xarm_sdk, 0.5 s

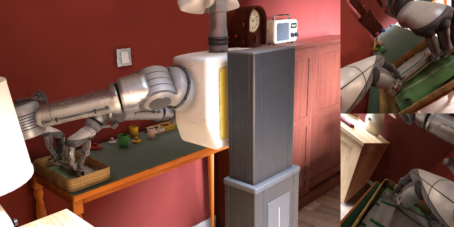R 467 314 66, -1 17 -98, 0 98 17, 0, tips 19 50 132, 25 62 134, 5 53 135, -12 54 132. L 620 322 67, 0 1 -100, 0 100 1, 0, tips 19 -51 133, 25 -64 135, 7 -53 136, -11 -52 132. Base. Camera -801 976 596, 73 -64 -24, -67 -74 -4
right.set_servo_cartesian([467.2, 314.5, 66.2, 170.0, -0.3, -179.9])
right.set_gripper_position(0)
right.move_thumb(18.6, 49.9, 131.8)
right.move_index(24.6, 62.4, 133.6)
right.move_middle(4.7, 52.7, 135.2)
right.move_ring(-11.8, 53.9, 131.8)
left.set_servo_cartesian([620.2, 321.9, 67.1, 179.5, -0.3, 180.0])
left.set_gripper_position(0)
left.move_thumb(18.7, -51.0, 133.1)
left.move_index(24.9, -63.7, 135.1)
left.move_middle(7.2, -52.6, 135.7)
left.move_ring(-11.2, -52.2, 131.6)
base.move(0.0, 0.0, 0.0)

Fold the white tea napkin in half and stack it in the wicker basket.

right.set_servo_cartesian([468.2, 326.5, 54.7, 163.6, 0.4, -180.3])
right.move_thumb(21.6, 76.7, 116.7)
right.move_index(22.5, 48.0, 127.4)
right.move_middle(5.3, 42.1, 129.0)
right.move_ring(-11.8, 53.8, 131.8)
left.set_servo_cartesian([620.8, 334.0, 55.0, 178.2, -0.3, 179.6])
left.move_thumb(22.7, -81.7, 116.0)
left.move_index(22.0, -44.6, 127.0)
left.move_middle(5.5, -39.6, 128.6)
left.move_ring(-11.2, -52.4, 131.6)
